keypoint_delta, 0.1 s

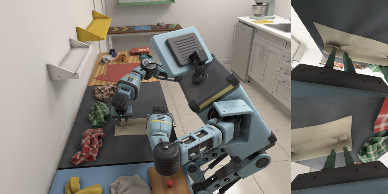R -159 739 1137, -5 86 51, -100 -1 -7, 26. L 32 756 1128, -6 70 71, -100 0 -7, 25. Base. Camera 1600, -2 46 89, 100 4 0

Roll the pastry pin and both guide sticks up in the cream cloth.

R500488502505504495496504494 L500500500500500500500500500 B500500500
